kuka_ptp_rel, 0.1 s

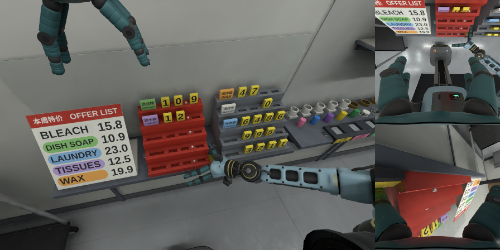R joints 31 62 -79 108 -69 -4 40, 444 -122 842, 56 68 -47, -70 69 16, 112, tips 18 -94 113, 19 94 113, -19 94 113, -19 -94 113. L joints 153 15 -123 77 -31 98 -41, 418 68 1319, 0 0 -100, 0 -100 0, 112, tips 19 66 131, 19 -66 131, -19 -66 131, -19 66 131. Torso joints 753. Base. Head -11 49. Camera 130 -17 1451, 65 -13 -75, -20 -98 0

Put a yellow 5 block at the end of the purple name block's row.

R: PTP_REL {A1 0.01, A2 0.21, A3 -0.32, A4 0.35, A5 0.17, A6 -0.34, A7 -0.24}
